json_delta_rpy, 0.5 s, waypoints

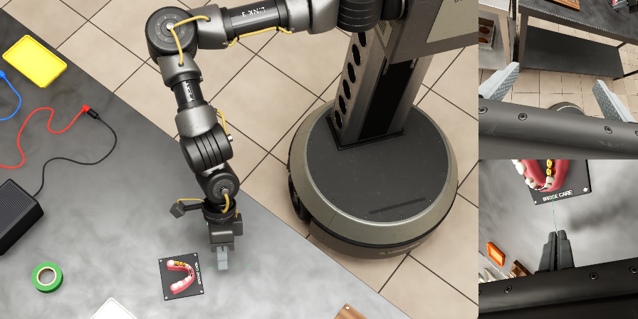R 434 -640 35, 52 -9 -85, -84 14 -53, 1. L 505 74 216, 19 -76 -62, -90 -39 20, 110. Camera 934 -780 1578, -42 14 -90, 27 96 2

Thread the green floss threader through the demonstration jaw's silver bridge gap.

{"right": {"position": {"x": 4.6, "y": 0.1, "z": -0.2}, "grip": 0.05}, "left": {"position": {"x": -0.1, "y": 0.1, "z": 0.0}}}
